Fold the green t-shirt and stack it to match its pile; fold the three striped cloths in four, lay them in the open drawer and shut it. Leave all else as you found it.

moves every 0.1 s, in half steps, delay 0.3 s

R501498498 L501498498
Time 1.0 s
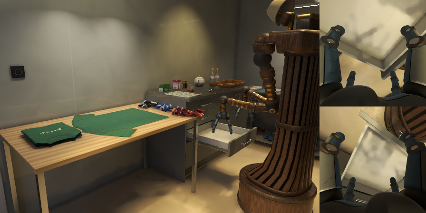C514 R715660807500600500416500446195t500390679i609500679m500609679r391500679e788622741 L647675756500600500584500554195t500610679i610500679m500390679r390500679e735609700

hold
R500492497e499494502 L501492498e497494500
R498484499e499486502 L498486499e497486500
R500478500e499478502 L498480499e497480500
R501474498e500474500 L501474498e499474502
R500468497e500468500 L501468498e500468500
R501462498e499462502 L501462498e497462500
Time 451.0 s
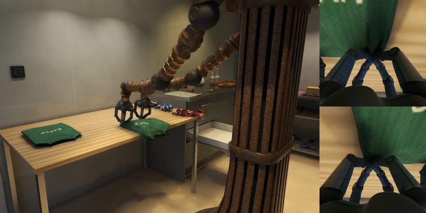C514 R463627689485598515401485498005t500486674i506498669m501511672r491500671e556540616 L431627657485598514500515401004t500514673i512498672m500490672r492502670e503539563

R518442486t500495501i508501502m500507502r493500502 L514442483t500504501i507500502m500493502r492500502
R530450475500500500500t500492500i510500501m500510501r491500501e514522473 L525450471500500503500t500507501i509500501m500490501r490500501
R544458462t500498500i503500500m500503500r497500500e527534462 L538456456t500502500i502500500m500497500r497500500
R551460455502500501500t500494500i507500500m500507500r493500500 L546460449t500506500i506500500m500493500r493500500
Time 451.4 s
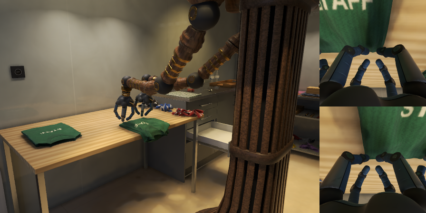C514 R466616687485598515401485498037t500471679i528500678m500528678r472500678e559544612 L433617654485598515500515401039t500531679i530500679m500471678r471500678e507544560

R551458455t500497500i503500500m500503500r497500500 L546458449502500501500t500502500i502500500m500498500r498500500
R551460455500500500500t500494500i506500500m500506500r494500500 L546460449t500505500i506500500m500494500r495500500
R550462457500500500500t500497500i503500500m500503500r497500500 L545460451500500500500t500502500i503500500m500498500r498500500
R548462456500500500500t500495500i505500500m500505500r495500500 L545460451500500500500t500504500i505500500m500495500r495500500
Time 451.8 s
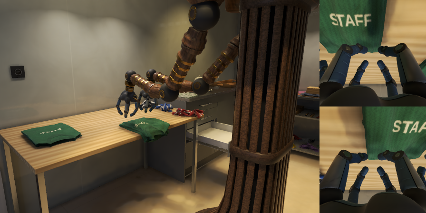C514 R474608680484597516401484497047t500466679i534500678m500533678r467500679e566553604 L440608646484597516500516401049t500535679i534500679m500466679r466500679e514553552

R548460456500500500500t500497500 L545460451500500500500t500502500i502500500m500498500r497500500
R550458457500500500500t500496500i504500500m500504500r496500500 L545460451500500500500t500504500i504500500m500496500r495500500
R550458457500500500500i503500500m500503500r497500500 L546460449500500500500t500502500i502500500r498500500
R550460457500500500500t500497500i504500500m500504500r496500500 L546460449500500500500t500504500i504500500m500496500r496500500
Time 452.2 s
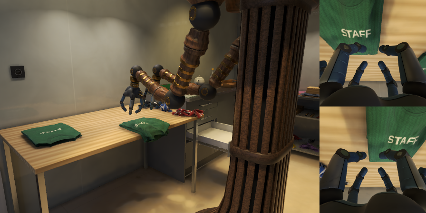C514 R486598670482597517402483497060t500460679i540500678m500539678r461500679e576560597 L451598634482597518500518402059t500540679i540500679m500460679r461500679e521561542

R547464458500500500500 L542462454499500502500
R529478474500500500500 L527476472
hold
hold
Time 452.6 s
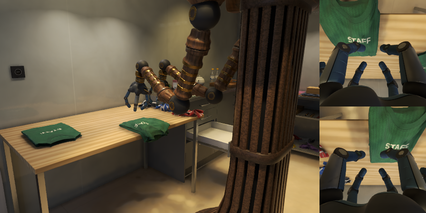C514 R497588660481596518402481497068t500456679i544500678m500544679r457500679e585565593 L460589623481596519500519402067t500543679i543500679m500457679r457500679e526566533

hold
R503498500
hold
R505496496 L505496496
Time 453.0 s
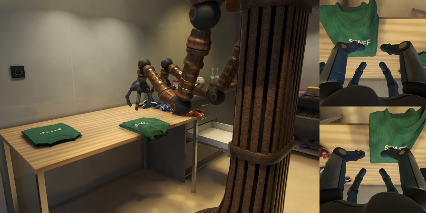C514 R499587659481597518402482497070t500456679i545500679m500545679r455500679e588567592 L462587621481597518500518402069t500545679i545500679m500456679r455500679e528567531

R502496497 L504496498
hold
hold
hold
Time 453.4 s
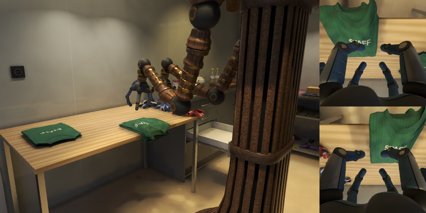C514 R500587658481597518402482497070t500456679i545500679m500545679r455500679e588567592 L463587621481597518500518402069t500545679i545500679m500456679r455500679e528567531

hold
R523512477509500509500t500498500i501500500m500501500r499500500 L523514477509500509500t500502500i502500500m500498500r499500500
R544528455517500517500t500497500i503500500m500503500r497500500 L546528456517500517500i503500500m500497500r498500500
R555530443521500519500t500497500 L557530444521500519500t500503500r497500500
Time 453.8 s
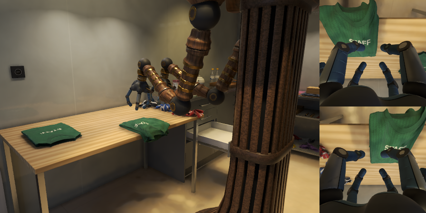C514 R499587658481597518402482497070t500456679i545500679m500545679r455500679e588567592 L463587621481597518500518402069t500545679i545500679m500456679r455500679e528567532

R552528444521500519500t500497500i503500500m500503500r497500500 L555528446521500519500i502500500m500498500
R549534449518500520500m500502500r498500500 L552534451519500518500t500503500i502500500m500497500r497500500
R547536450518500520500t500497500i503500500m500503500r497500500 L548536453519500518500i502500500
R546534452519500518500 L548536453518500520500t500503500i503500500m500497500r497500500
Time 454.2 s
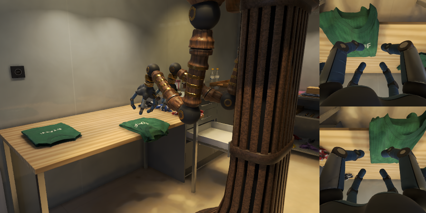C514 R508592650470591530405471494075t500453679i547500679m500547679r453500679e608573586 L472592612470591529497530405074t500547679i547500679m500453679r453500679e537573514

R549532449519498518500t500497500i503500500m500503500r497500500e636488498 L549534451519500521500
R550532447518498520500 L550532450521500519500t500503500i503500500m500497500r497500500
R546530452516500519500r498500500 L549528451519500518500e529474383
R528518471511500513500i501500500 L531518470512502511500t500501500
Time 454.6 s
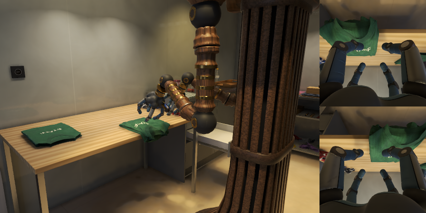C514 R518599639458580542410458489081t500450679i550500679m500550679r450500679e639575582 L482599602457580541492542409080t500550679i550500679m500450679r450500679e549575485

R507506490
hold
hold
hold
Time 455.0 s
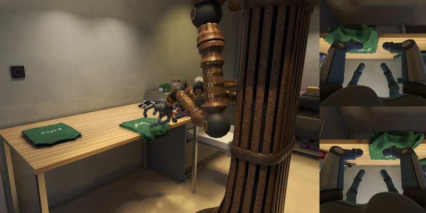C514 R526604631449570550415450484084t500448679i552500679m500552679r448500679e662571582 L490604594449570550486550415085t500552679i552500679m500448679r448500679e555571462

R504498498
hold
R501500498
hold
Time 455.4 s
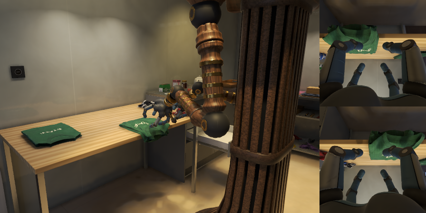C514 R525604632450571550415450485084t500448679i552500679m500552679r448500679e662571582 L489604595450571550486550415085t500552679i552500679m500448679r448500679e555571462

hold
hold
hold
R509518491509500509500t500499500i501500500m500501500r499500500 L507516493509498509500t500501500i501500500m500499500r499500500
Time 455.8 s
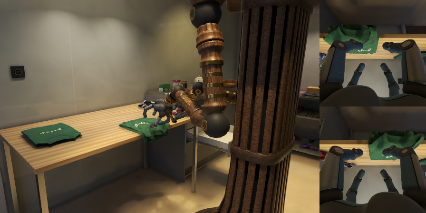C514 R525604632450571550415450485084t500448679i552500679m500552679r448500679e662571582 L490604595450571550486550415085t500552679i552500679m500448679r448500679e555571462

R515536486517500517500t500498500i502500500m500502500r498500500 L514536488517498517500t500502500i502500500m500498500r498500500
R517540483521500519500m500502500 L517542483519500521500
R514540483521500519500t500498500i503500500m500503500r498500500 L519540484519502521500t500502500i502500500m500498500r498500500
R514544483518498520500t500498500i502500500 L518542486519500521500
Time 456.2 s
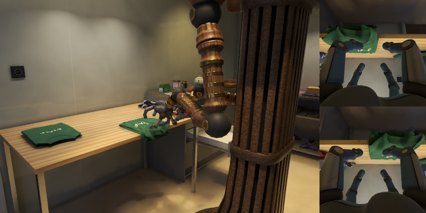C514 R526607631447566553417447483085t500448679i552500679m500552679r447500679e665570582 L490607594446566552485553417086t500553679i552500679m500447679r447500679e556570460

R514544483518498520500t500498500i502500500m500502500r498500500 L516542487521500519500t500502500i502500500m500498500r498500500
R513538485517500517500 L516540487517502517500
R512536486516500516500t500499500 L515536489516500516500e528492495
R511534488516500516500t500498500i502500500m500502500r498500500 L515536489516500516500t500501500i502500500m500498500r498500500e510496497
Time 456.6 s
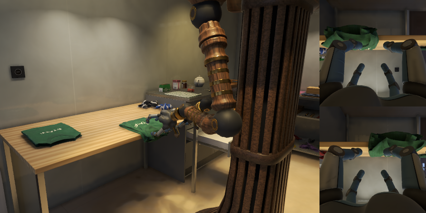C514 R529616628438549561426439474090t500445679i555500679m500555679r445500679e674567580 L493616592437549560476562425090t500555679i554500679m500445679r445500679e563566450

R511532488516498516500 L513536489514500515500e490502497
R510532490514498515500t500499500i501500500 L511534491514500515500e470506498
R500536497516500516500 L503534500517500517500
R489540505521500519500 L494538508521500519500
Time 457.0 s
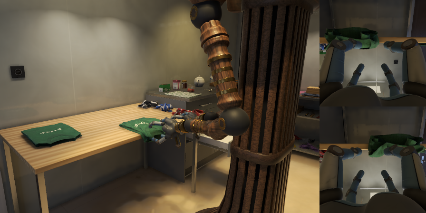C514 R531623625433533566434433466094t500443679i556500679m500556679r444500679e676566576 L496624589432533565468566433093t500556679i556500679m500443679r444500679e569564449

R486542510522500521500 L490540515522500521500
R487538508518500520500 L491538516521500519500
R492522504511500513500 L496524509512502511500
R497506500 L500506503
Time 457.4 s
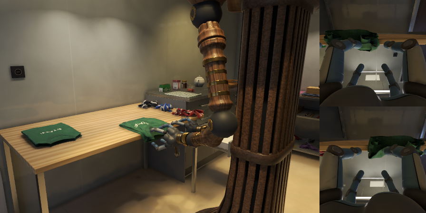C514 R531631625429514569443430456095t500443679i557500679m500557679r443500679e671568579 L496631590429514569458570442094t500557679i557500679m500443679r443500679e559567452

R501498498 L502498497500500500500
hold
hold
hold
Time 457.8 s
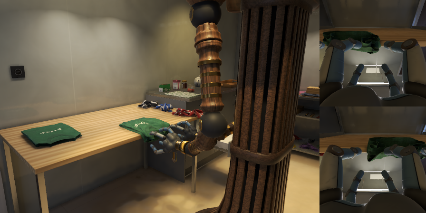C514 R529635626428503570449429451095t500443679i557500679m500557679r443500679e663571582 L495635592429504570452571448094t500557679i557500679m500443679r443500679e552571460

R499500502 L499500502
R499500502 L499502502
L499500502
R500498500
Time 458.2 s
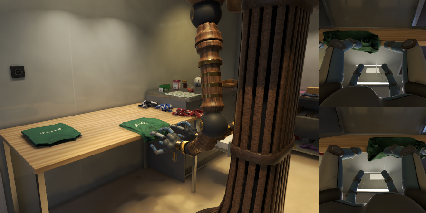C514 R529635626428504570449429451095t500443679i557500679m500557679r443500679e663571582 L495635592429504570452571448094t500557679i557500679m500443679r443500679e552571460

hold
hold
R500500500t500497500i503500500m500503500r497500500 L498500499t500503500i503500500m500497500r497500500
R499502502502500501500 Li502500500m500498500r498500500
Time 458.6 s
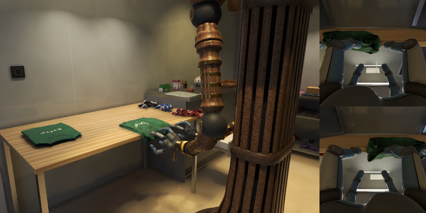C514 R528635627428504570449429451095t500443679i557500679m500557679r443500679e662571582 L495635592429504570452571448094t500557679i557500679m500443679r443500679e552571460

R499502502t500495500i505500500m500505500r495500500 L497502500t500505500i505500500m500495500r495500500
R500500503t500498500i503500500m500502500r498500500 L497502500t500502500i502500500m500498500r498500500
R500500503t500495500i506500500m500505500r495500500 L497500500502500501500t500505500i506500500m500494500r494500500
R499502502t500498500i503500500m500503500r497500500 L497500500t500502500i502500500m500498500r498500500
R499502502t500494500i506500500m500506500r493500500 L497502500t500506500i507500500m500494500r493500500
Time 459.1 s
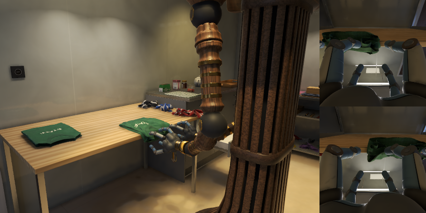C514 R528636627428503570449429451100t500440679i559500679m500559679r441500679e662571582 L495636592429504570452571448099t500559679i559500679m500441679r441500679e552571460

R499500502t500498500i502500500m500503500r497500500 L497502500t500502500i502500500m500498500r498500500
R499500502t500494500i506500500m500507500r494500500 L497500500t500507500i507500500m500493500r493500500
R500500503t500498500i503500500m500503500r498500500 L497500500t500502500i502500500m500498500r498500500
R500500503502500501500t500493500i507500500m500507500r493500500 L497502500t500507500i507500500m500493500r493500500
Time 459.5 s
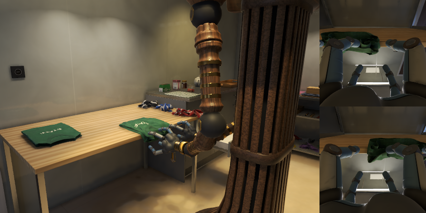C514 R528636628428503570449430451109t500436679i564500679m500564679r436500679e661571582 L493636593429503570452571448108t500564679i564500679m500436679r436500679e552571461

R499502502t500498500i502500500m500502500r497500500 Lt500502500i503500500m500498500r498500500
R498502503t500493500i507500500m500507500r493500500 L498500499500500503500t500507500i508500500m500492500r493500500
R499500504t500498500i503500500m500502500r498500500 L497500500t500502500i503500500m500497500r497500500
R500500503t500493500i507500500m500507500r493500500 L497502500t500507500i507500500m500492500r492500500
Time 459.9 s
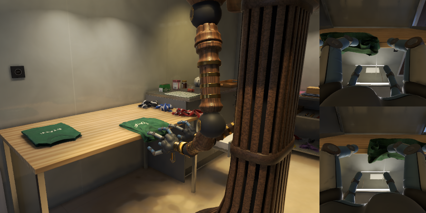C514 R527636629428503570449430450119t500431679i569500679m500569679r431500679e660572582 L493637593429503570452571448118t500569679i569500679m500431679r431500679e551571462

R500500503t500498500i502500500m500502500r497500500 L497502500t500502500i503500500m500497500r497500500
R499502502t500493500i507500500m500507500r493500500 L497500500t500507500i507500500m500493500r493500500
R499502502t500498500i503500500m500503500r498500500 L497500500t500503500i503500500m500497500r497500500
R500500503t500493500i507500500m500507500r493500500 L497500500t500507500i507500500m500493500r493500500
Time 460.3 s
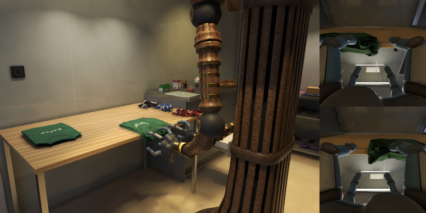C514 R527637630428502570449430450130t500425679i575500679m500574679r426500679e660572583 L492637594429502570451571448129t500575679i575500679m500425679r426500679e551572463

R500500503t500498500i502500500m500502500r498500500 L497500500t500502500i503500500m500497500r497500500
R499502502500500503500t500493500i507500500m500507500r493500500 L497500500t500506500i507500500m500493500r493500500
R499502502t500499500i502500500m500502500r498500500 L497500500t500502500i502500500m500498500r498500500
R500500503t500494500i507500500m500507500r493500500 L497502500502500501500t500507500i507500500m500493500r493500500
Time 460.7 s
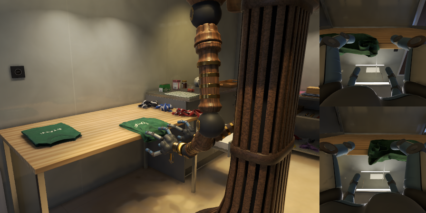C514 R527637630428502570449430450141t500420679i580500679m500580679r420500679e659572583 L491638594429502570451571448141t500581679i580500680m500420679r420500679e551572463

R500500503t500499500i501500500m500501500r499500500 L499502502t500502499i502500499m500499499r498500499
R500500503t500494500i506500500m500506500r494500500 L499500502t500506499i507500499m500494499r493500499
R500500503t500499500i501500500m500501500r499500500 L498500499t500501500i502500500m500498500r498500500
R499502502t500494500i507500500m500507500r493500500 L497502498t500507500i507500500m500493500r493500500
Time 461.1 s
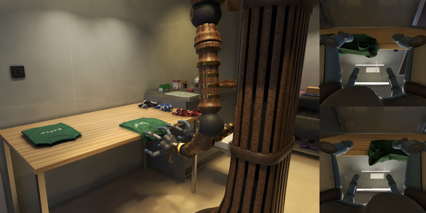C514 R526638631428501570450429450150t500415679i585500679m500585679r415500679e658572583 L490638594429501570451571449151t500586679i585500680m500414679r415500679e550572464

R499502502t500499500i502500500m500502500r498500500 L496502499t500500501i500500499m500499500r500500501
R498500503t500494500i507500500m500507500r493500500 L497500500t500505500i505500500m500495500r495500500
R498500503502500501500t500499500i501500500m500502500r498500500 L497500500t500501500i501500500m500499500r499500500
R499500502t500493500i507500500m500507500r493500500 L497500500t500507500i507500500m500493500r493500500
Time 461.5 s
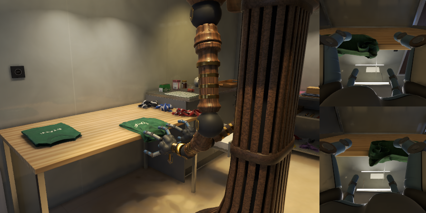C514 R526638632428501570450429450159t500411679i589500679m500589679r411500679e657572583 L489639594429501570451571449162t500591679i591500679m500409679r409500679e550572465

R500500503t500498500i502500500m500501500r499500500 L497500500t500501500i501500500m500498500r498500500
R500500503t500493500i507500500m500506500r494500500 L497500500502500501500t500506500i506500500m500493500r494500500
R499502502t500498499i502500499m500502499r498500499 L497500500t500501500i502500500m500498500r499500500
R499502502t500493499i507500499m500507499r493500499 L497502500t500507500i507500500m500493500r494500500
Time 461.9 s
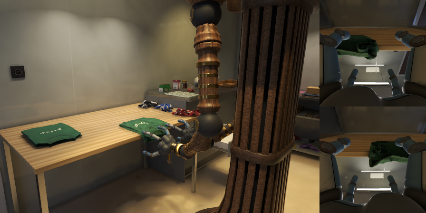C514 R525639633428500570450429450169t500406679i594500679m500594679r406500680e656573583 L488639595429501570451571449169t500595679i595500679m500406679r405500679e550572466

R500500503t500499500i502500500m500502500r498500500 Lt500501500i501500500m500499500r499500500
R500500503t500494500i507500500m500507500r493500500 L499500502t500506500i506500500m500494500r494500500
R499500502t500494500i507500500m500507500r493500500 L496500502t500507500i507500500m500494500r493500500
R491500509 L490500507
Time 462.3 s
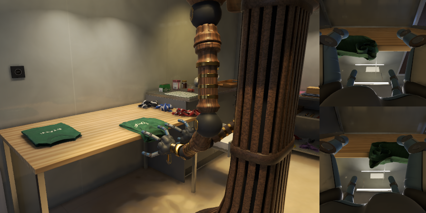C514 R525639634428500570450429450179t500400679i599500679m500599679r401500679e655573583 L487639595429500570451571449180t500600679i600500679m500400679r400500679e549573467

R486500517t500497500 L485498514t500503500i503500500m500497500
R482500519 L482498519
R482498519 L480500518
R482498519 L483498517
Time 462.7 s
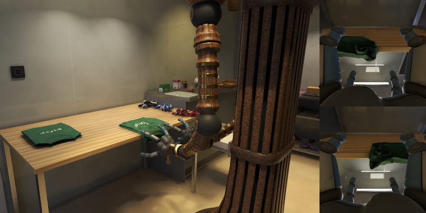C514 R524640634428500570450429450194t500393678i608500679m500607679r393500679e654573583 L487640596429500570451571449195t500607679i607500679m500393679r393500679e549573468

R481498516 L483498517
R483498517 L483498517
R483498517 L482498519
R482500519 L480500518
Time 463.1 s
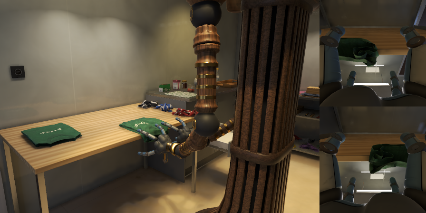C514 R519640640428500570450429450195t500391679i609500679m500609679r391500679e650574584 L482640601429500570451571449195t500609679i609500679m500391679r391500679e548574472

R482498519 L482500519
R481498516 L482498519
R483500517 L481498516
R482498519 L483498517
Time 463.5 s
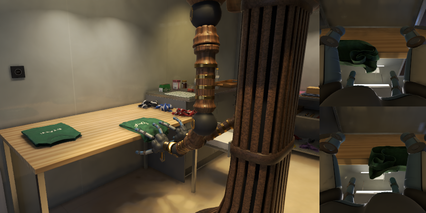C514 R515640644428500570450429450195t500392679i609500679m500609679r391500679e646575584 L477640605429500570451571449195t500609679i609500679m500391679r391500679e547575477

R483496517 L483498517
R491500509 L490498510
R499500502
hold
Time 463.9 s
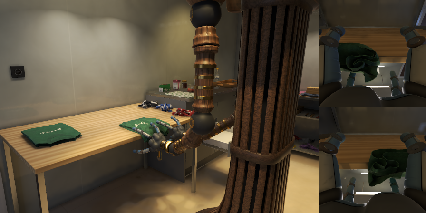C514 R511640648428500570450429449195t500392679i609500679m500609679r391500679e641575584 L473640609429500570451571450195t500609679i609500679m500391679r391500679e546575481

hold
hold
hold
R496498502t500501500i498500500m500499500r501500500 L496498502t500498501i497500501m500503501r503500501
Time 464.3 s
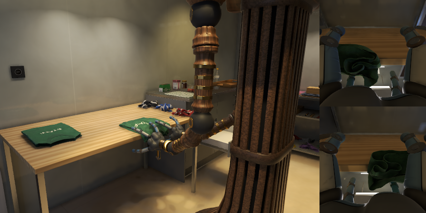C514 R509640649428500570450429450195t500392679i609500679m500609679r391500679e640575584 L471640611429500570451571449195t500609679i609500679m500391679r391500679e546575483

R493496507502500501500t500503500i497500500m500497500r503500500 L493498507502500501500t500493502i490500503m500510503r509500503
R491496509t500505502i495500502m500495502r505500502 L493496510t500499500i498500500m500502500r501500500
R491496506t500503500i498500500m500498500r502500500 L493496510t500493502i488500503m500511503r511500503
R494496501t500503502i494500502m500494502r505500502 L497496505t500502498i503500498m500497498r497500498
